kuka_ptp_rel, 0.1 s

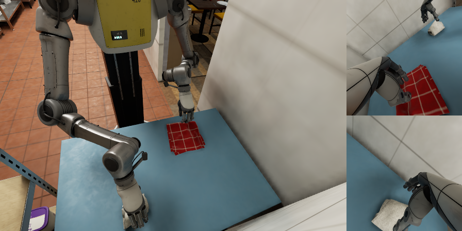R joints 29 25 -38 85 11 -66 47, 704 -201 937, 0 1 -100, 100 -4 0, 99, tips 9 -7 133, 25 109 135, 6 109 135, -12 110 131. L joints -2 30 -45 133 -7 -82 45, 418 160 972, 0 0 -100, -99 14 0, 28, tips 15 -28 134, 25 -73 136, 7 -73 135, -11 -73 132. Torso joints 931. Base. Camera 872 -219 1642, -54 38 -75, 48 87 10

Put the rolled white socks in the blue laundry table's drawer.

R: PTP_REL {A1 -0.83, A2 -0.28, A3 -0.20, A4 -0.38, A5 -0.80, A6 0.92, A7 0.24}
R: GRIP(99.3)
L: GRIP(28.7)
